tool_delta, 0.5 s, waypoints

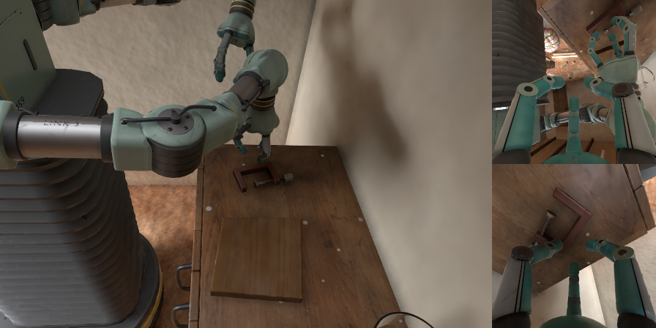R 71 575 638, 2 100 4, -40 -3 92, 42, tips 0 -29 147, 25 14 146, -25 15 147. L -15 421 737, -18 70 -69, 98 22 -2, 35, tips 0 26 147, 22 -13 147, -22 -13 147. Camera 647, 6 70 71, 100 -8 0

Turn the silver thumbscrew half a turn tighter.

R500498556504504507499t500500500i500500500m500500500 L499500500500500500501t500500500i500500500m500500500
